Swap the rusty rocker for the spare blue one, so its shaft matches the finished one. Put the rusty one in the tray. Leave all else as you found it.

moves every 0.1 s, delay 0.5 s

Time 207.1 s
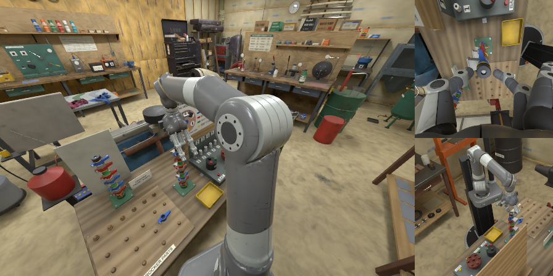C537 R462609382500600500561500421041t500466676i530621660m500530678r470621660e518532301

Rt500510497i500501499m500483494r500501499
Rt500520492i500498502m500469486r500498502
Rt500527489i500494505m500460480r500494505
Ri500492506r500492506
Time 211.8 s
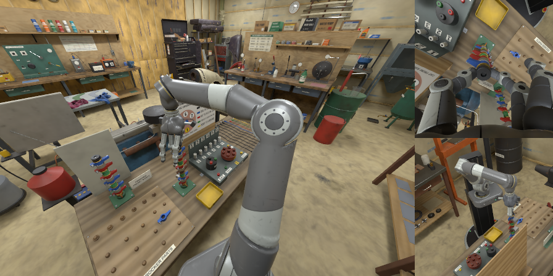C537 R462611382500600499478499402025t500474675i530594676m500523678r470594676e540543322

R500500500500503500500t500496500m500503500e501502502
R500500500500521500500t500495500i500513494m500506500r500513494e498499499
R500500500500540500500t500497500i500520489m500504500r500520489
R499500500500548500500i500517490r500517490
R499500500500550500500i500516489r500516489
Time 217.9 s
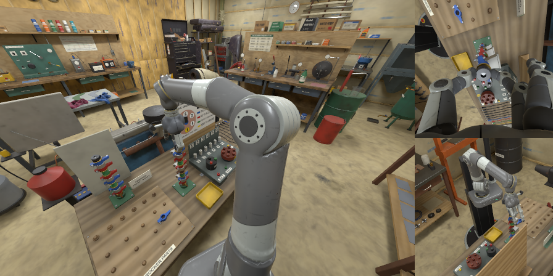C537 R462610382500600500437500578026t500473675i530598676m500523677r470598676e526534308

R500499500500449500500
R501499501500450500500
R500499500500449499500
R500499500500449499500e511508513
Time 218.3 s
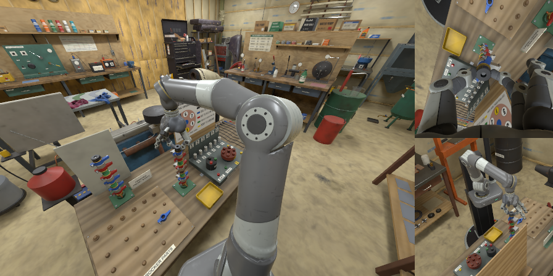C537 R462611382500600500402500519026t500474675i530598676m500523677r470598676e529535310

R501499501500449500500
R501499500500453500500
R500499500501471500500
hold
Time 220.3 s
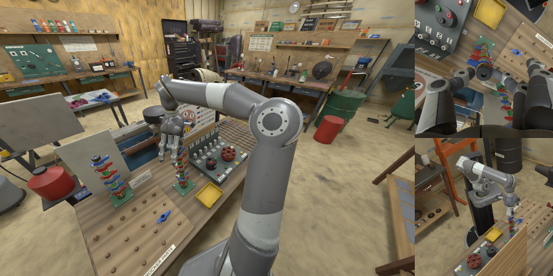C537 R462610382500600500456500410036t500469675i530598675m500528677r470598675e536540317

R500500500500551500500i500507494r500508493
R500500500500550500500
R501500501500551500500r500505496e494497495
R501500500500550500500
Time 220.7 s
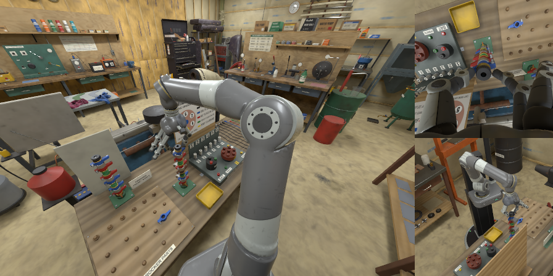C537 R462610382500600500409500458039t500468676i530619662m500530678r470618662e531536312

R501500500500549500500
R500500500500549500500
R500500500500548500500
R500500500500548500500e497499496
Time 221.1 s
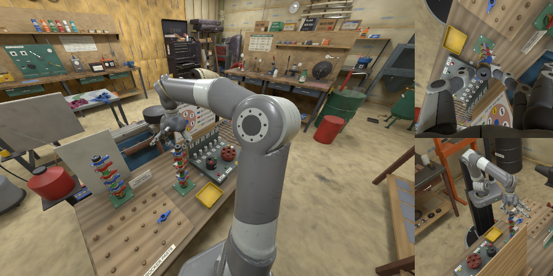C537 R462610382500600500406500535039t500467676i530623659m500530678r470623659e526534308

R500499500501548500500
R501500500500548500500
R500500499500549500500
R500500500500549500500
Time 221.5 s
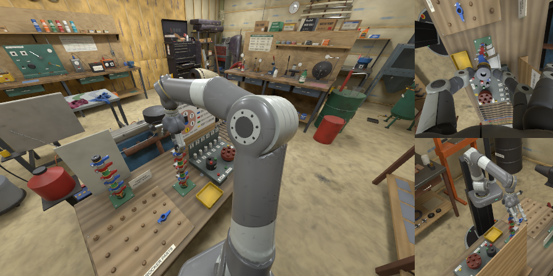C537 R462610383500600500457500590039t500467676i530625657m500530678r470625657e523533306

R500500500500548500500
R501500500500548500500
R501500499500548500500e499499498
R500500499500548500500
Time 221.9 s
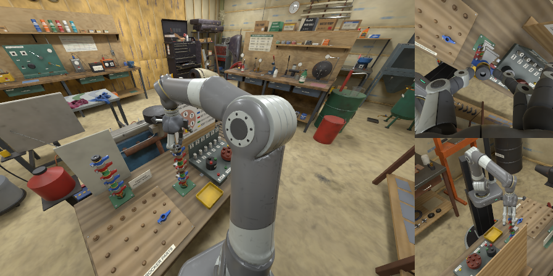C537 R462610383500600500530500595039t500467676i530625657m500530678r470625657e521533304

R500500500500548500500
R500500500500549500500
R500500500500549499500
R500499500500548499500
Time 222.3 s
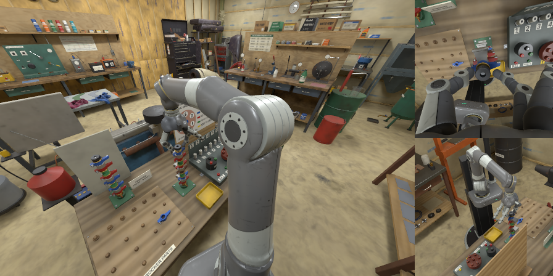C537 R462610382500600500592500540039t500467676i530625657m500530678r470625657e519532302

R499500500500547500500
R500500499500531500500
R500500500500511500500
hold
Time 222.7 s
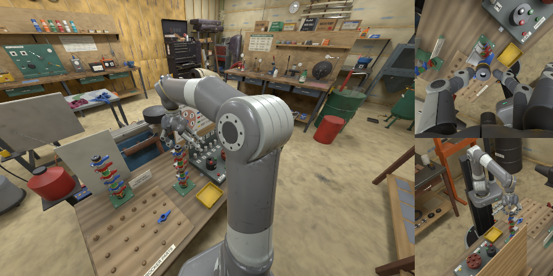C537 R462610382500600500597500475039t500467676i530625657m500530678r470625657e518532301

R500500500
Rt500502500m500497500
Rt500504500m500495500
Rm500495500
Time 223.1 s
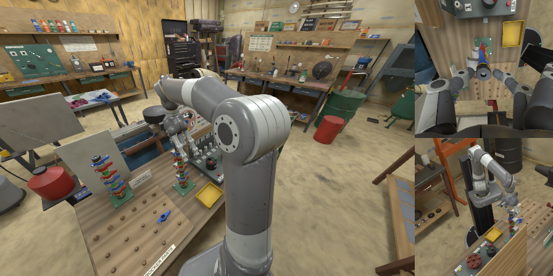C537 R462610382500600500562500421039t500467676i530625657m500530678r470625657e516532300

Rt500504500m500495500
Rt500504500m500495500
Rt500502500m500496499
R500499500500499500500t500512496i500497502m500481492r500495504
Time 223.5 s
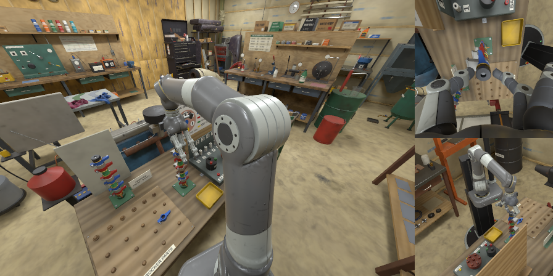C537 R462610382500600500562500421036t500468676i530625657m500528678r470625657e516532300

R500500500500483500500t500521492i500494505m500467485r500493506
R500500500501463500500t500526489i500492507m500461480r500493506e505501503
R500499500501453500500i500492506m500462482r500492506
R500499501500451500500t500525490i500492506m500462481r500492506
R500499501500451500500i500492506r500492506
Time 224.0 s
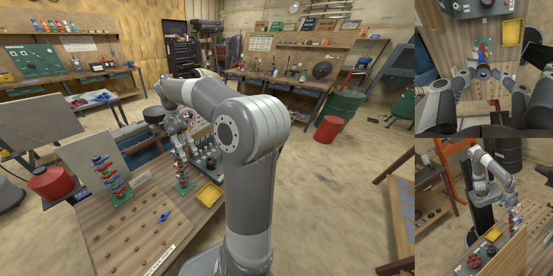C537 R462610382500600500562500422030t500471676i530624658m500524678r470624657e516532300

R500499500500452500500i500492505r500492505
R500499500500452500500i500492505r500492505
R500499500500452500500i500494504r500492505
R500499500500451500500i500493504r500492505
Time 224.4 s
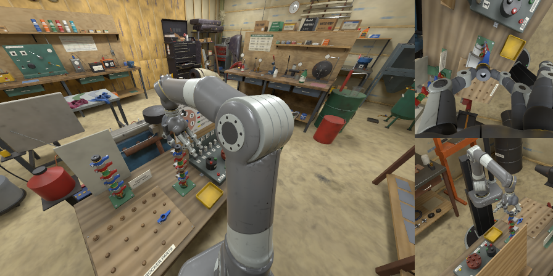C537 R462610382500600500594500467026t500473675i530615665m500523677r470616664e518532301

R500499500500451500500r500492504e506501505
R500499500499452500500i500497501r500495502
R501499500499452500500i500497501r500497501
R500499500500451501500i500497501r500496501
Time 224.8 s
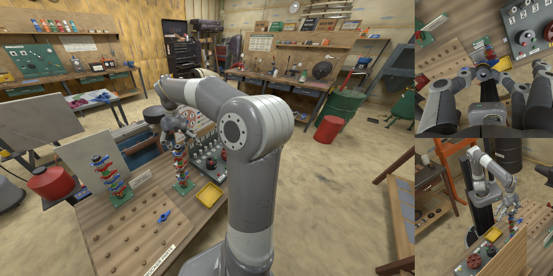C537 R462610382500600500587500548026t500473675i530606671m500523677r470606671e519532302

R501499500500451501500i500496502
R501499500500452500500i500496502
R500499500500452500500e507503507
R501499500500451500500
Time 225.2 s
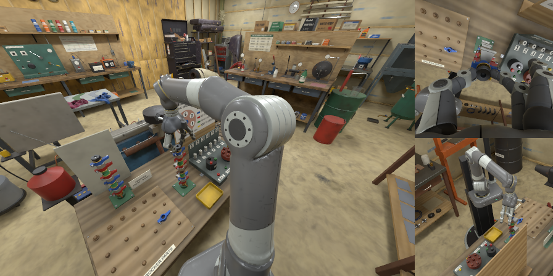C537 R462610382500600500540500592026t500473675i530600674m500523677r470598675e521533304

R501499501500451500500
R500499500500450500500
R500499500500450500500e508503508
R500499500500449499500
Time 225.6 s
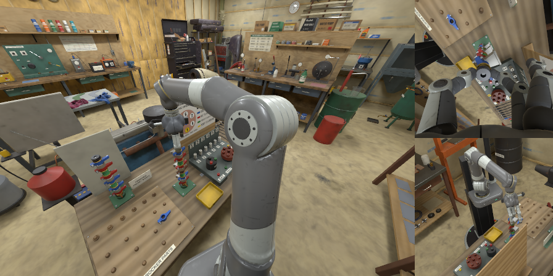C537 R462610382500600500457500590026t500473675i530596676m500523677r470594676e524533305

R500499500500449499500
R500499500500450500500e510505509
R501499500500449500500
R501499500500449500500
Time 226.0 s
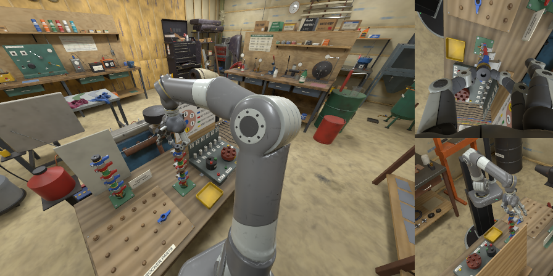C537 R462610382499600500410499544026t500473675i530596676m500522677r470594676e526534307

R501499500500449500500
R501499500500449500500e511507512
R501499500500450499500
R501499500500465499500
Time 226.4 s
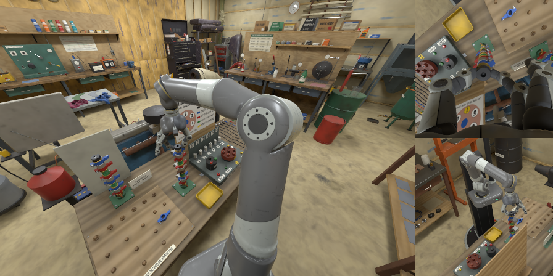C537 R462610382500600500406500467026t500474675i530596676m500523677r470594676e530535310

R501499500500486500500
hold
hold
Rt500516494m500474490
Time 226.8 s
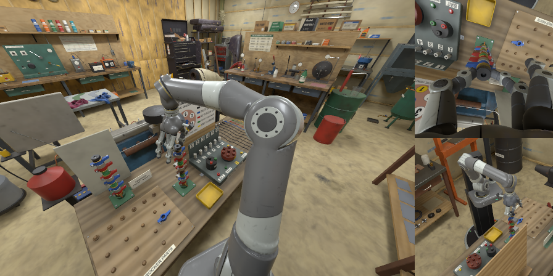C537 R462610382499600500457500410026t500474675i530595676m500523677r470594676e535538315

Rt500504499m500494498
Rt500499500m500501500
Rt500498500m500502500
Rt500496500m500502500
R500500500500503500500m500502500
R500500500500522500500t500497500i500502499m500503500r500502499
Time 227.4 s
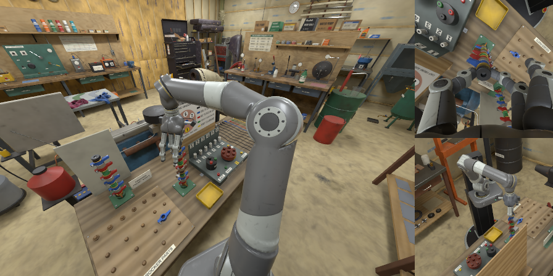C537 R462610382500600500478500402027t500473675i530595676m500523678r470594676e536539317

R499500500500542500500t500499500e492495492
R499500499500550500500i500507497r500507497
R499500500500551500500i500516491m500502500r500514492
R500499501500551500500t500499500i500520488r500521488
R500499500500550500500i500519487r500519488e491495493
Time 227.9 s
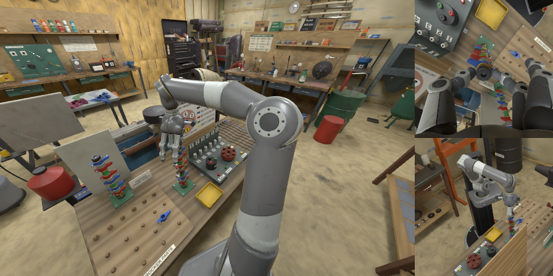C537 R462610382500600500476500403033t500470675i530595676m500526678r470594676e536539317

R500500500500550500500m500501500r500512492
R501500501500551500500i500507494r500509493
R500500500500551500500i500505496
R500500500500551500500r500505496
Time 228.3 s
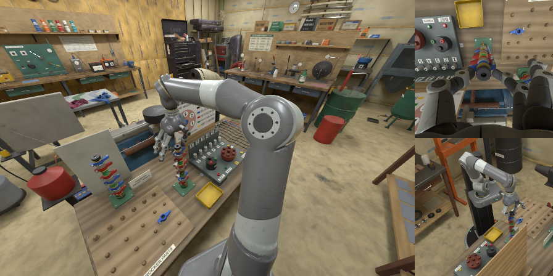C537 R462610382500600500418500442037t500469675i530603673m500529678r470601673e532536312

R500500500500550500500i500503497e495498496
R500500500500549500500
R501500500500549500500
R500500500500548500500
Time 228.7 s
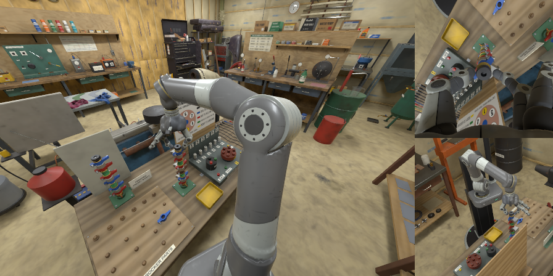C537 R462610382500600500401500517039t500468675i530621660m500530678r470619661e527535309

R500499500500548500500
R501499500500548500500
R501500500500548500500
R500500500500548500500e498500497
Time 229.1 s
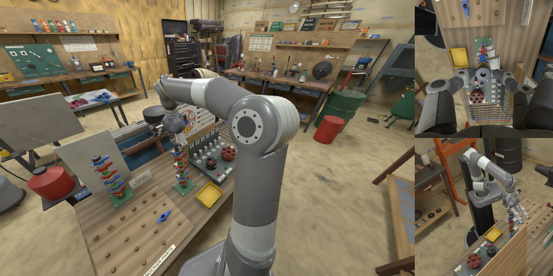C537 R462610382500600500442500582039t500468675i530624658m500530678r470624657e524534306

R500500500500548500500
R501500500500548500500
R500500499500549500500
R500500499500549500500
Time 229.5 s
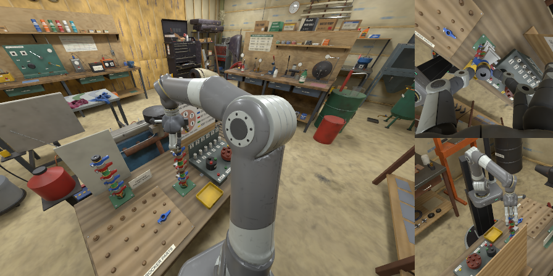C537 R462610382500600500523500597039t500468675i530624657m500530678r470624657e520533303

R500500500500548500500
R500500500500548499500
R500500499500548499500e499499499
R499500499500548500500
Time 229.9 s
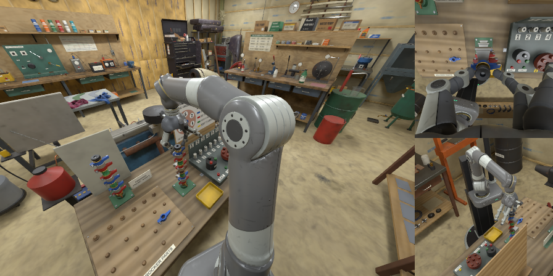C537 R462610382500600500583500555039t500468675i530624657m500530678r470624657e519532302

R500500500500549500500
R500500500500546500500
R500500500500529500500
R500500500500510500500
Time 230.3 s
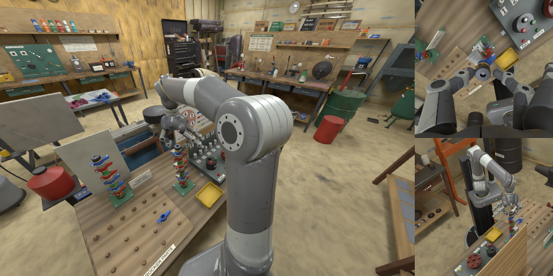C537 R462610382500600500600500492039t500468675i530624657m500530678r470624657e517532301

hold
R500500500
Rt500502501m500497500
Rt500504501m500495500
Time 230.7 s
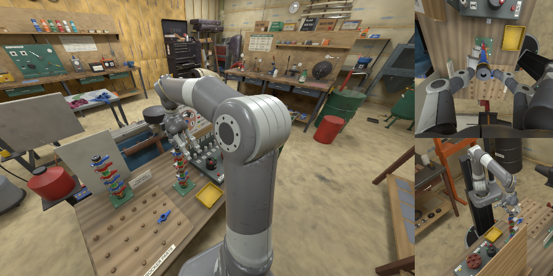C537 R462610382500600500568500427039t500468675i530624657m500530678r470624657e517532300

hold
Rt500505500m500495500
R500499500t500502500m500495500
Rm500499500
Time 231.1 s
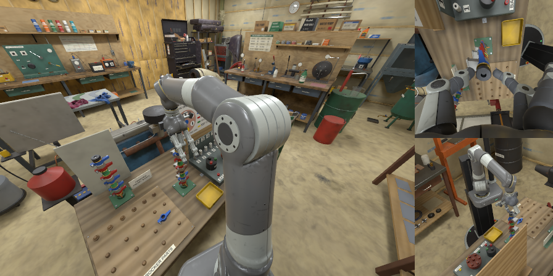C537 R462610382500600500561500421039t500468675i530624657m500530678r470624657e516532300

R500500500500497500500t500510497i500497502m500486495r500497502
R500500500500481500500t500520493i500493506m500472488r500493505
R501500500500462500500t500528488i500493506m500461480r500493506
R501499500500453500500i500492506m500462481r500492506
R501499500501451500500t500527489i500492506m500462482r500492506e506501503
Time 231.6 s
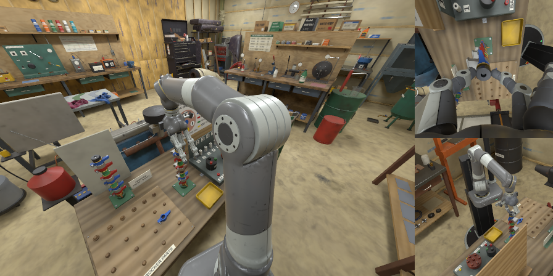C537 R462610382500600500562500421031t500471676i530624657m500525679r470624657e516532300

R501499501501451500500i500492506r500492506
R501498501500452500500i500492505r500492505
R501498501500452500500i500492505r500492505
R501499501500451500500i500492505r500492505
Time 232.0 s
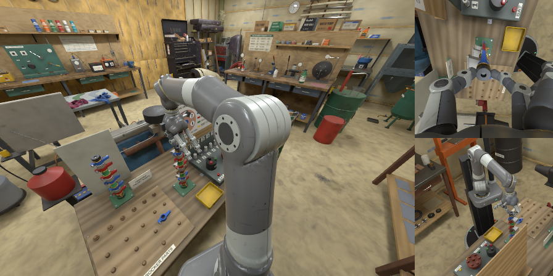C537 R462610382500600500582500443027t500473676i530619661m500523677r470619661e517532300

R501499501500451500500i500492505r500492505
R501499501500452500500i500492504r500492504
R501499501500452500500
R501499501500451500500e507502505
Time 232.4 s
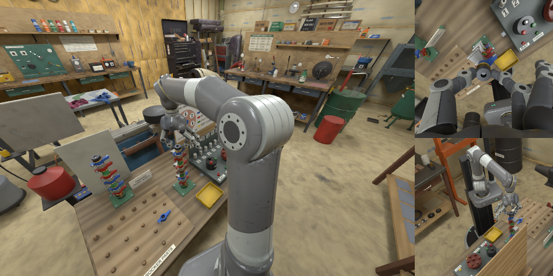C537 R462610382500600500599500515026t500474675i530610668m500523677r470610668e519532302

R501499501500451500500i500496502r500496502
R501499501500452500500
R501499501500452500500
R501499501499451500500
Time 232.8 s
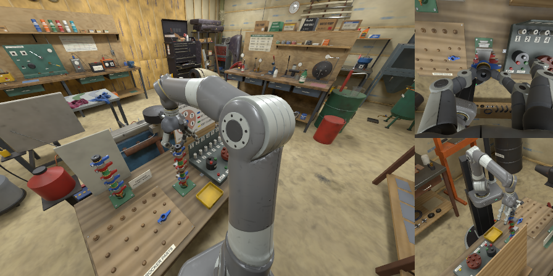C537 R462610382500600500562500579026t500474675i530601674m500523677r470601674e520532303

R500499501500451500500e507502507
R500499501500451500500
R501499501500451500500
R500499501500450500500
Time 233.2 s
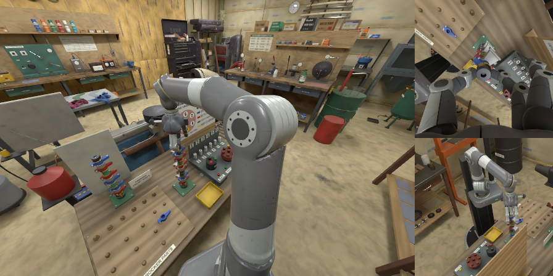C537 R462610382500600500491500600026t500474675i530596676m500523677r470595676e522533304

R500499501500449500500e509504509
R500499501500449500500
R500499500500449500500
R500499500500449500500e510505510
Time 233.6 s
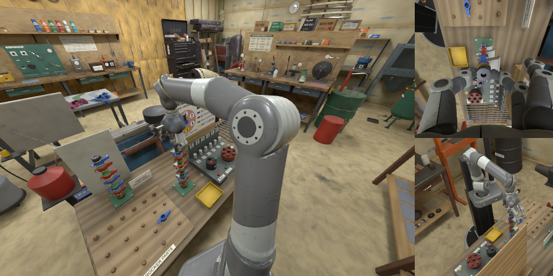C537 R462610382500600500425500566026t500474675i530594677m500523677r470594677e525534307

R500499500500449500500
R500499500500449500500
R500499500501449499500e510507511
R500499500500451500500e513509514
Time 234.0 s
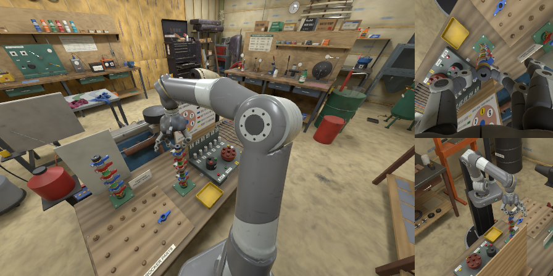C537 R462610382500600500400500494026t500474675i530594677m500523677r470594677e528535309

R501499500500467500500e511508512
hold
R500499500500498500500
R500499500500500500500
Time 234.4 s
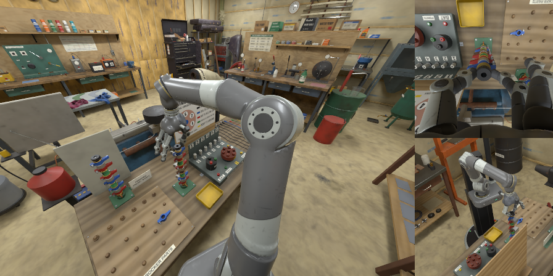C537 R462610382500600500442500419026t500474675i530594677m500523677r470594677e534538315

Rt500522491m500467485
Rt500509497m500485495
Rt500499500m500500501
Rt500498500m500502500
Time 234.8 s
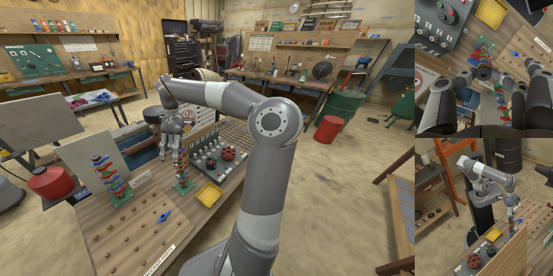C537 R462609382500600500478500402026t500474675i530594677m500523677r470594677e537540318

Rt500497500m500502500
Rt500496499m500503499
R500500500500501500500t500495500i500513493m500504500r500513493
R500500500500517500500t500497500i500517491m500504500r500517491
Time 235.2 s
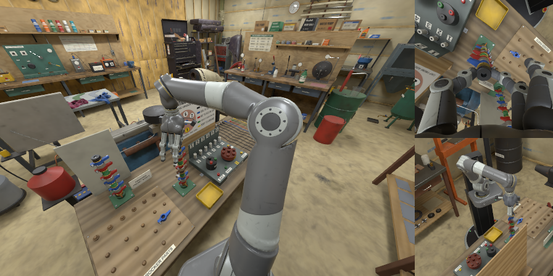C537 R462609382500600500478500402026t500474675i530594677m500524678r470594677e537540318

R500500500500539500500i500517490r500517490
R500499500500549499500i500516489r500516489e490493490
R499499500500551500500t500499500i500514489r500514489
R500500500500551500500i500511491r500512491
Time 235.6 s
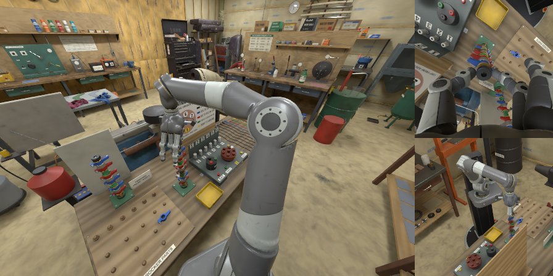C537 R462609382500600500478500403034t500470675i530594677m500527678r470594677e537540318

R500500500500551500500i500507494
R499499500500551500500e492496492
R500499500500550500500
R501499501500550500500
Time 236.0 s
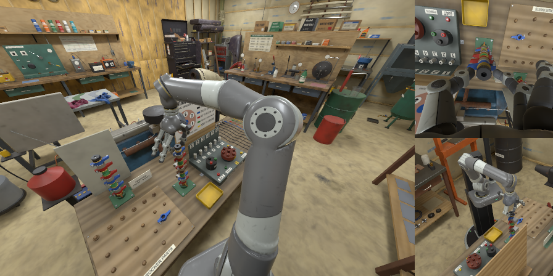C537 R462609382500600500427500431039t500468675i530615665m500530678r470615665e534538315

R500499500500551500500
R500500500500551500500
R501500501500550500500e495498495
R501499501500550500500
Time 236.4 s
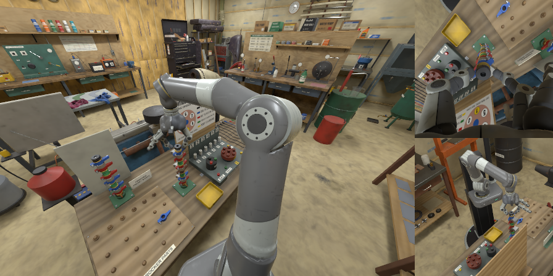C537 R462609382500600500401500513040t500467675i530624657m500530678r470625657e528535309

R501500500500550500500
R500500499500549500500
R500499500501548500500
R500499500500548500500e497499497
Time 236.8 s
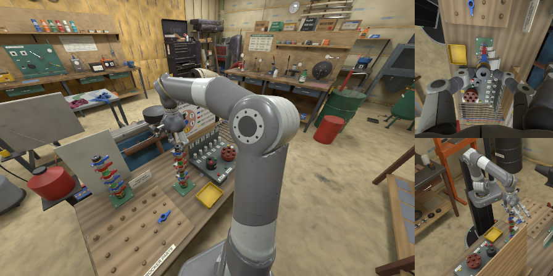C537 R462609382500600500440500580040t500467675i530624657m500530678r470624657e525534307

R501500500500548500500
R501500500500548500500
R500499499500549500500
R500499499500548500500
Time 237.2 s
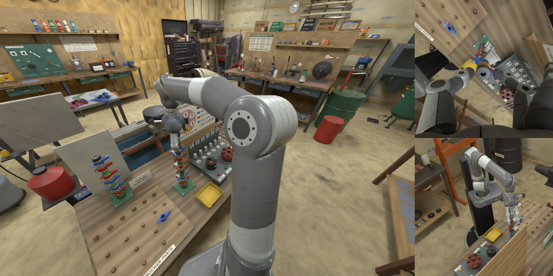C537 R462609383500600500503500600040t500467675i530624657m500530678r470624657e522533305

R500500500500548500500
R500500500500549500500
R500500500500548500500e499500499
R500500500500548499500
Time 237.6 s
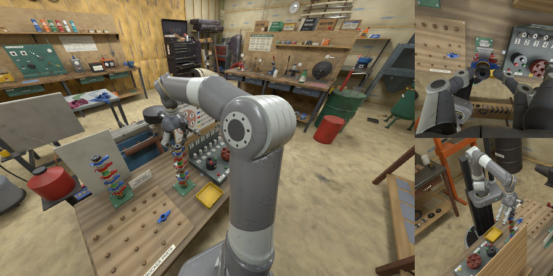C537 R462609382500600500570500571040t500467675i530624657m500530678r470624657e520532303

R501500500500549499500
R499499500500548500500
R499499499500547500500
R500500500500531500500
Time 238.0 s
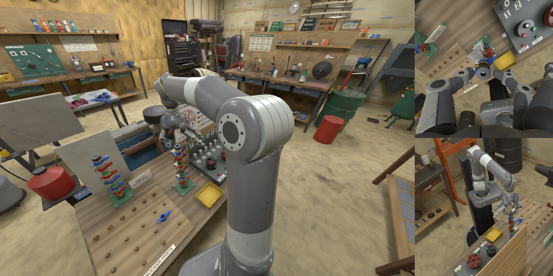C537 R462608382500600500600500503040t500467675i530624657m500530678r470624657e518532301

R501500500500511500500
R500500500500502500500
R500500500
hold
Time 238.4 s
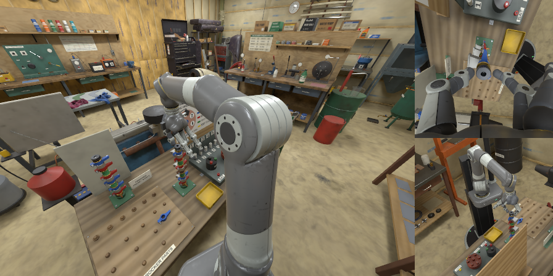C537 R462608382500600500575500434040t500467675i530624657m500530678r470624657e517532301

Rt500502500m500498500
Rt500504500m500495500
R500500500500499500500
Rt500504500m500495500
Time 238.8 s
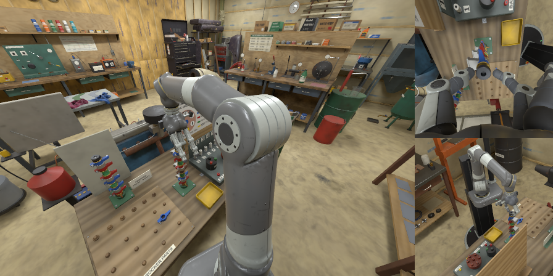C537 R462608382500600500561500421040t500467675i530624657m500530678r470624657e516532300

Rt500504500m500495500
Rt500500501m500498500
R500500500500499500500t500505499i500497503m500491497r500498501
R501500500500483500500t500510497i500494505m500484494r500495505
R501500501500463500500t500513495i500492506m500480492r500492506
